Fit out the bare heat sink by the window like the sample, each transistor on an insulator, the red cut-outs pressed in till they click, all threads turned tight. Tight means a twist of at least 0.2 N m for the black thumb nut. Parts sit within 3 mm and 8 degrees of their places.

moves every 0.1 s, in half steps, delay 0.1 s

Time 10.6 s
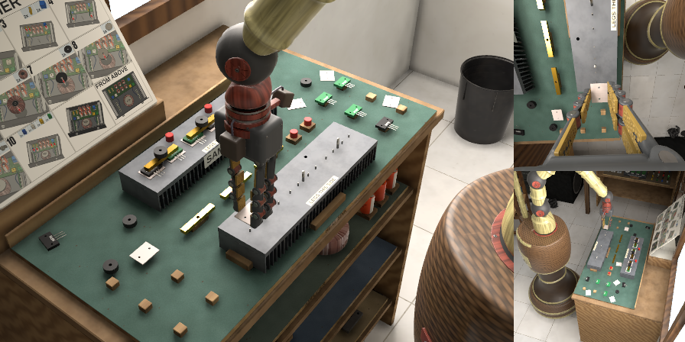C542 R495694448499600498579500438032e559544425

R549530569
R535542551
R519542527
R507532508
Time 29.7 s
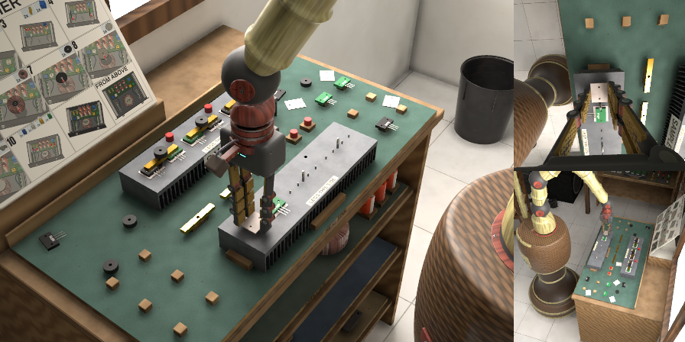C542 R492704446500600500421500562032e551550427

R500502500
R502502499
R502502499
R502500499
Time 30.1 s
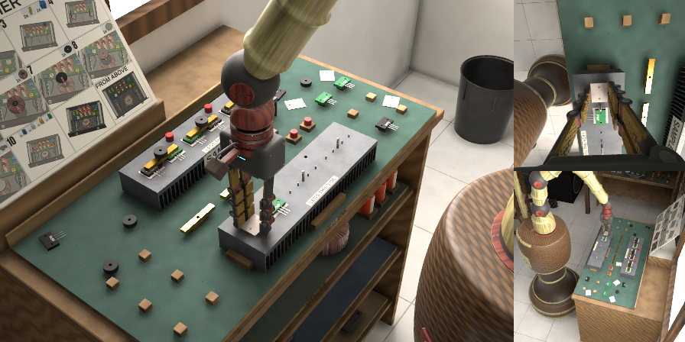C542 R492706446500600500421500562032e551551427

R502498499
hold
hold
R502498499500500500510
R502498499500500500505
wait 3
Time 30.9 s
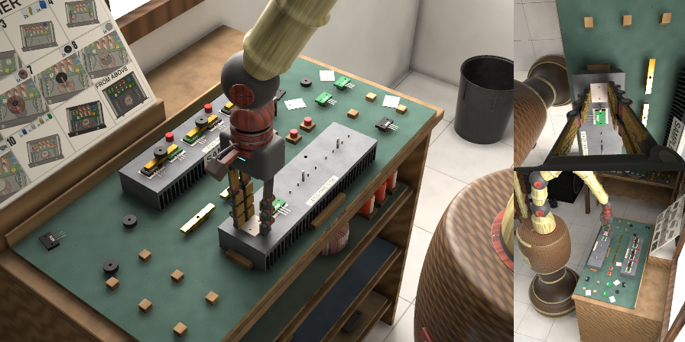C542 R492706446500600500421500562036e550551427

hold
hold
hold
R499484498500498500500
R490470497500494500494
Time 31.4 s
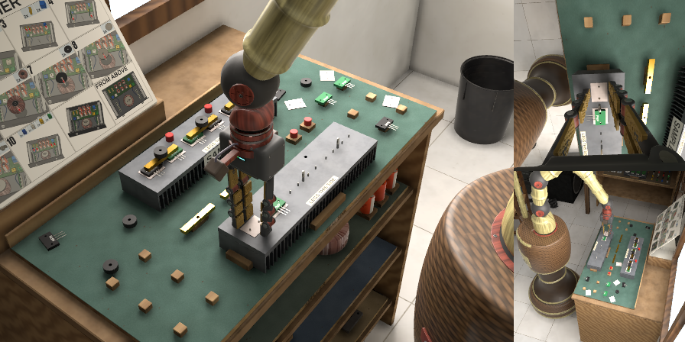C542 R492705446500600500421500561037e551551427

R459460499500482500500
R432464501500470500500
R404474501500458500500
R391482502500452500500
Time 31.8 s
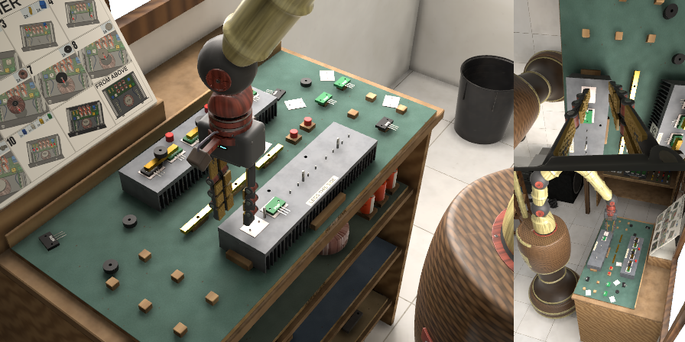C542 R479699446500600500411500545031e547551427

R387488502500450500500
R387492502501448502500
R387498502501448502500
R387500502499448503500
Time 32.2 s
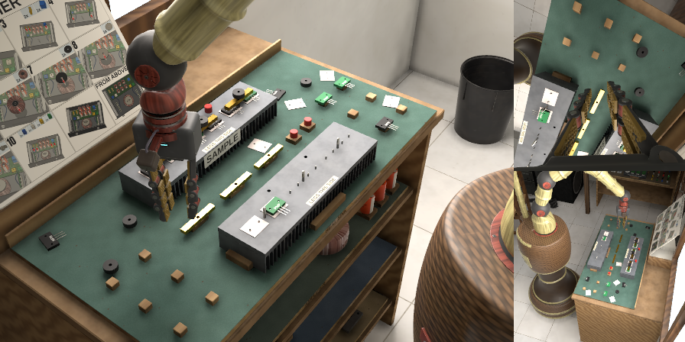C542 R456698446501600500401501511031e533560428

R387504502499450503500
R387508502500450504500
R389514501501450504500
R389518501501448502500
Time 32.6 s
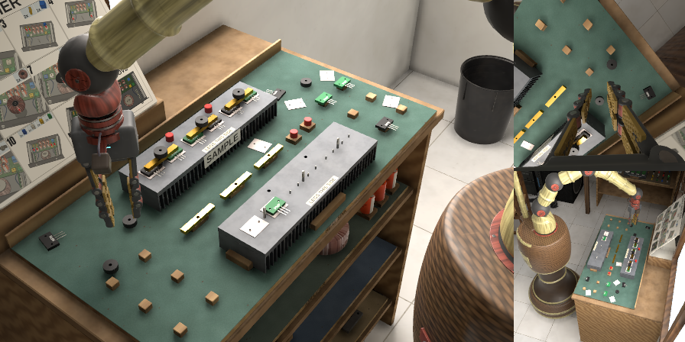C542 R432700447501600500403501475031e518573429

R389526503501450502500
R394534503499452503500
R410544501499460503500
R431548499500468504500
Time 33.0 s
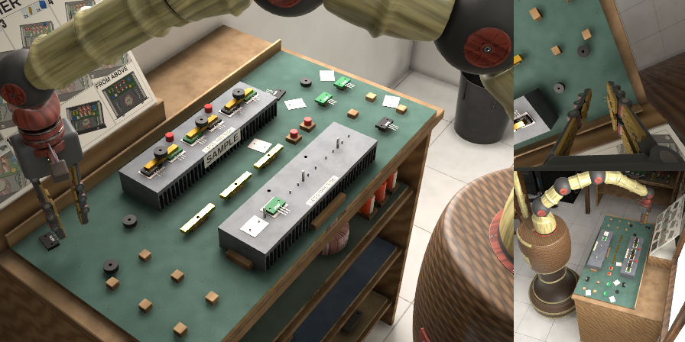C542 R409709447501600500418501443031e504593430

R459542499501480504500
R483530500
R498514501
R504504499499500503500
